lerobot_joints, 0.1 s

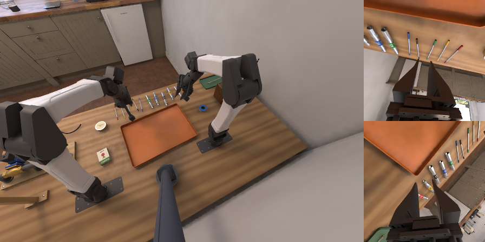R joints -2 -2 118 44 64 29, 358 -216 97, 32 43 -84, 34 77 53, 36. L joints 35 18 95 39 103 31, 424 67 85, 51 -8 -86, 4 100 -7, 26. Camera -98 -28 630, 48 -22 -85, -42 -91 0
{"right_j1.pos": -2.0, "right_j2.pos": -1.9, "right_j3.pos": 118.2, "right_j4.pos": 43.8, "right_j5.pos": 63.6, "right_j6.pos": 28.7, "right_grip.pos": 48, "left_j1.pos": 35.0, "left_j2.pos": 17.7, "left_j3.pos": 94.7, "left_j4.pos": 39.4, "left_j5.pos": 103.3, "left_j6.pos": 30.5, "left_grip.pos": 35}

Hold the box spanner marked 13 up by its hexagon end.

{"right_j1.pos": 6.2, "right_j2.pos": 4.5, "right_j3.pos": 113.3, "right_j4.pos": 40.4, "right_j5.pos": 71.2, "right_j6.pos": 28.8, "right_grip.pos": 44, "left_j1.pos": 35.2, "left_j2.pos": 27.0, "left_j3.pos": 84.3, "left_j4.pos": 45.2, "left_j5.pos": 105.1, "left_j6.pos": 34.5, "left_grip.pos": 35}
